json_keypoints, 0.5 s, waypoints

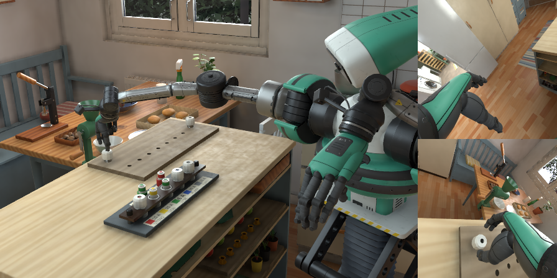R 353 -836 83, -1 0 -100, -25 -97 0, 55, tips 15 12 124, 24 82 126, 6 82 125, -10 40 66, -21 39 60. L 443 170 297, 0 0 -100, -100 0 0, 96, tips 15 12 123, 21 -106 124, 4 -106 125, -13 -107 122, -28 -104 102. Base. Camera 1086 639 747, -59 -72 -38, -77 64 -2
{"right": {"points": [354.2, -835.9, 202.7, 362.4, -799.5, 82.6, 343.3, -872.5, 82.9], "thumb": [14.9, 11.6, 124.1], "index": [23.9, 81.8, 125.6], "middle": [6.4, 82.2, 125.1], "ring": [-9.8, 40.5, 66.0], "little": [-21.4, 38.7, 59.8]}, "left": {"points": [443.3, 170.5, 417.5, 385.1, 170.5, 297.5, 501.1, 170.5, 297.4], "thumb": [15.1, 12.0, 123.1], "index": [21.1, -105.7, 124.2], "middle": [4.0, -106.2, 125.3], "ring": [-12.5, -106.9, 121.5], "little": [-28.1, -104.4, 102.2]}, "base": [0.0, 0.0, 0.000]}

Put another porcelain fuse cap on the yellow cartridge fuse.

{"right": {"points": [351.1, -833.5, 172.7, 357.0, -806.0, 52.7, 342.5, -860.9, 52.8], "thumb": [15.0, 19.4, 124.2], "index": [23.9, 70.3, 125.7], "middle": [6.4, 71.8, 125.1], "little": [-21.2, 38.6, 59.8]}, "left": {"points": [443.1, 170.6, 417.7, 385.0, 170.5, 297.7, 501.0, 170.6, 297.6]}, "base": [0.3, 0.2, 0.000]}
